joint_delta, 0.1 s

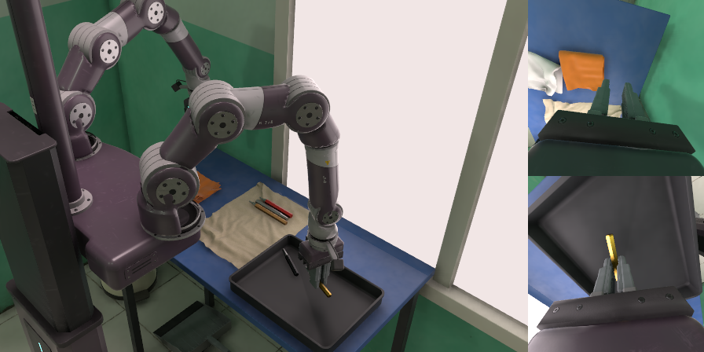R joints 31 38 41 94 0 7 -103, 345 -362 65, 0 0 -100, -95 32 0, 11. L joints 7 43 18 86 0 28 -96, 514 243 163, 7 1 -100, 100 1 7, 25. Torso joints 809. Base. Camera -444 -913 1041, 60 56 -58, 69 -72 1

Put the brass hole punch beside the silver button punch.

R439475492518502520541489 L500501500499500501500500 B500500500
